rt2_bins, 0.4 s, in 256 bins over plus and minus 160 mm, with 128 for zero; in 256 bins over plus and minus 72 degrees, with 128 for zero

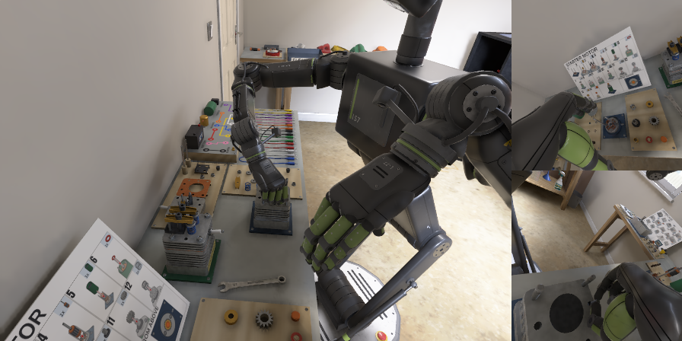R 347 -20 94, -3 6 -100, -33 94 6, 0, tips 17 36 106, 19 55 108, 6 45 63, -10 43 56, -22 42 50. L 405 345 339, 0 0 -100, -100 0 0, 96, tips 15 12 123, 21 -106 124, 4 -106 125, -13 -107 122, -28 -104 102. Base. Camera 629 574 652, -29 -77 -56, -94 34 2

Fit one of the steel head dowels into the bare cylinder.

0 127 127 129 121 131 128 254 128 128 128 128 128 128 128 128 128 128 128 128 128 128 128 128 128 128 128 128 128 0 128 128 128 128 128 128 128 128 128 128 128 128 128 128 128 128 128 128
